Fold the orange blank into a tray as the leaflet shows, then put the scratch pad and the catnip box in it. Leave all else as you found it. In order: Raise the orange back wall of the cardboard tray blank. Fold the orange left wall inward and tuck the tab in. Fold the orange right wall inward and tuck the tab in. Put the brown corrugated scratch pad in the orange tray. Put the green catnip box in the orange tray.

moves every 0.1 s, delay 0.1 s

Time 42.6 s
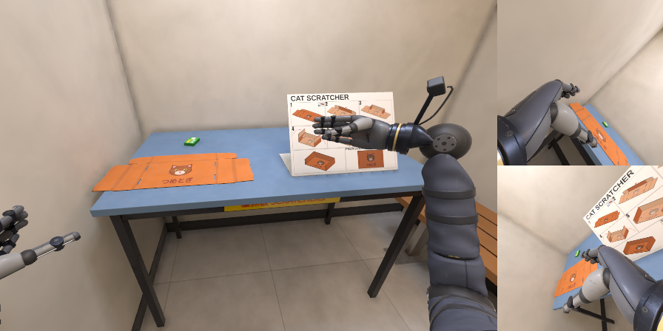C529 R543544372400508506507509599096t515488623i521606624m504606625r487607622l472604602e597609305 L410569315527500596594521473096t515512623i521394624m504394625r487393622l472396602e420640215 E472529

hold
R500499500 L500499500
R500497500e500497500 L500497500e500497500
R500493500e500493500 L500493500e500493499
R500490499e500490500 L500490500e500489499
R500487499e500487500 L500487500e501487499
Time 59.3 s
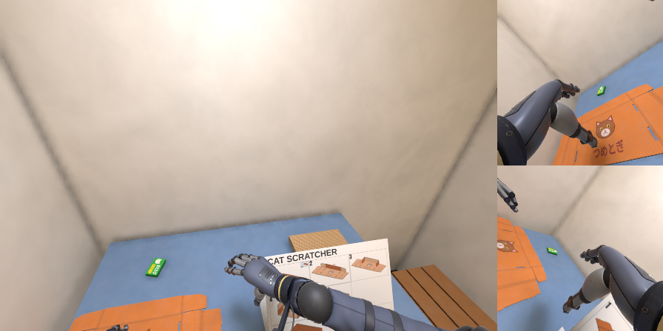C529 R494647337461587531431450553096t515488623i521606624m504606625r487607622l472604602e605617280 L425661301482583552524555420096t515512623i521394624m504394625r487393622l472396602e423635176 E472529

B515501523
B510501515
R501500499 L501499500 B505501508
hold
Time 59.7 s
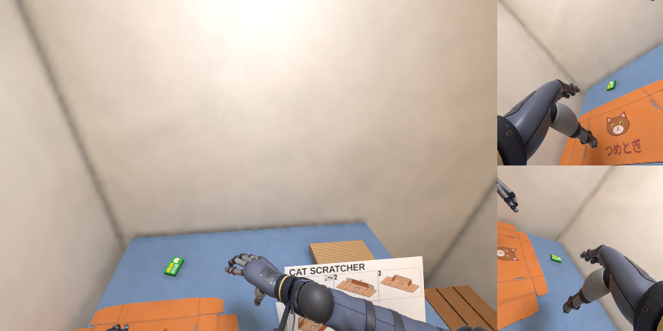C529 R494647337461587531431450553096t515488623i521606624m504606625r487607622l472604602e605617280 L425661301482583552524555420096t515512623i521394624m504394625r487393622l472396602e423635176 E472529

hold
hold
R500500500
hold
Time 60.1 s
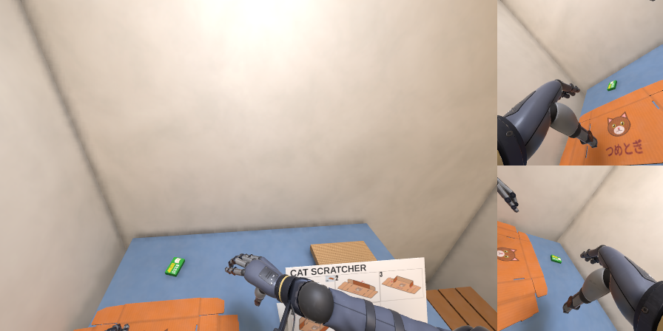C529 R494647338461587531431450553096t515488623i521606624m504606625r487607622l472604602e604617280 L425661301482583552524555420096t515512623i521394624m504394625r487393622l472396602e423636177 E472529

hold
hold
B500500500
E510507
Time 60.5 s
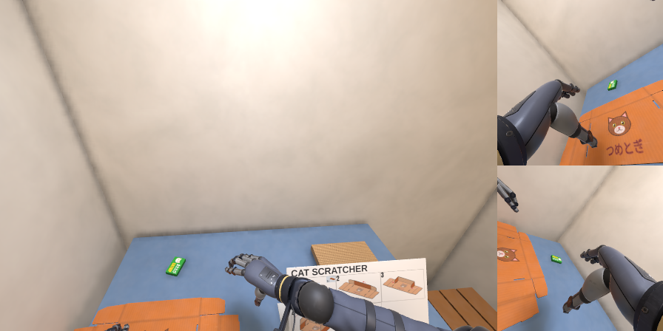C529 R494647337461587531431450553096t515488623i521606624m504606625r487607622l472604602e605617280 L425661301482583552524555420096t515512623i521394624m504394625r487393622l472396602e423636177 E472529

E535525
E569549
E599570
E615582
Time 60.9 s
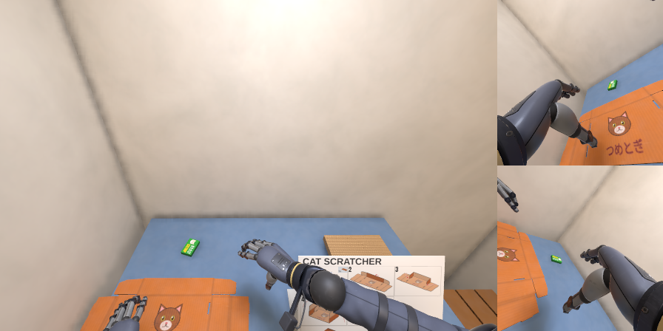C534 R508645338465587536438450561096t515488623i521606624m504606625r487607622l472604602e610615267 L434659310488583554514555418096t515512623i521394624m504394625r487393622l472396602e418634187 E479534

E613580
E592565
E558541
hold
